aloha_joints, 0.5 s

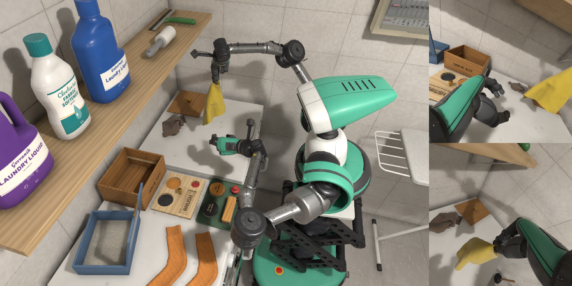R joints 150 22 -115 72 97 -115 105, 544 -191 355, 1 1 -100, 31 -95 -1, 0, tips 15 38 126, 24 49 125, 7 49 127, -10 43 56, -22 42 51. L joints 107 51 -92 141 30 -68 153, 466 -13 196, 38 -78 -49, -90 -43 0, 39, tips 15 -20 124, 24 -74 126, 6 -74 125, -10 -40 66, -21 -39 60. Torso joints 196. Base. Camera 243 861 1043, 20 -69 -70, -96 -28 0
[1.876, 0.888, -1.606, 2.468, 0.518, -1.193, 2.666, 0.41, 0.015, -0.020, 0.124, 0.024, -0.074, 0.126, 0.006, -0.074, 0.125, -0.010, -0.040, 0.066, -0.021, -0.039, 0.060, 2.615, 0.383, -2.001, 1.257, 1.698, -2.000, 1.834, 0.00, 0.015, 0.038, 0.126, 0.024, 0.049, 0.125, 0.007, 0.049, 0.127, -0.010, 0.043, 0.056, -0.022, 0.042, 0.051, 0.196, 0.000, 0.000, 0.000]

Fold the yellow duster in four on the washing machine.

[1.878, 0.888, -1.605, 2.468, 0.521, -1.192, 2.664, 0.41, 0.015, -0.020, 0.124, 0.024, -0.074, 0.125, 0.006, -0.074, 0.125, -0.010, -0.040, 0.067, -0.021, -0.039, 0.059, 2.687, 0.241, -2.233, 1.121, 1.901, -2.007, 1.946, 0.00, 0.017, 0.058, 0.120, 0.021, 0.041, 0.122, 0.005, 0.040, 0.122, -0.010, 0.043, 0.056, -0.021, 0.041, 0.051, 0.196, 0.000, 0.000, 0.000]
